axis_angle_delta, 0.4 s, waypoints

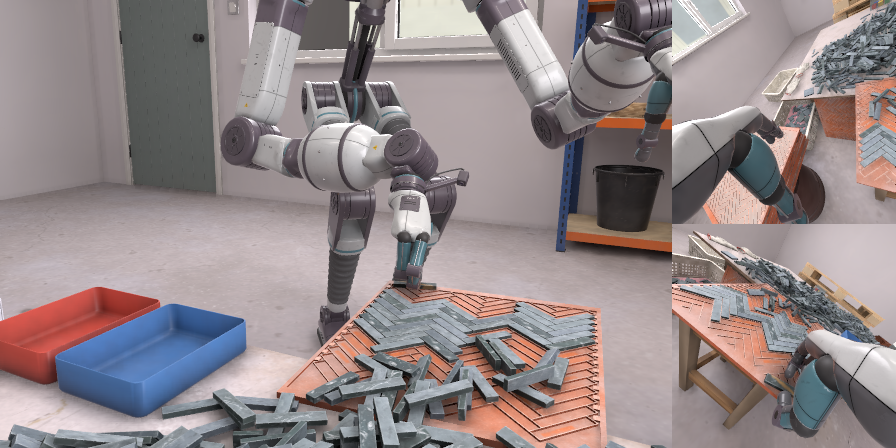R 610 -149 10, 7 -3 -100, 87 -49 8, 13, tips 24 35 133, 26 81 135, 9 54 93. L 806 195 247, 0 0 -100, -100 0 0, 119, tips 21 14 152, 30 -130 154, 6 -130 154. Camera 1502 -566 357, -93 29 -23, 29 96 0

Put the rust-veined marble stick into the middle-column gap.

right position: 0.0 0.0 0.0; gripper: 0.4; thumb: 0.0 0.4 0.0; index: 0.0 -0.8 0.0; middle: 0.0 0.0 -0.1
left position: 0.0 0.0 0.0
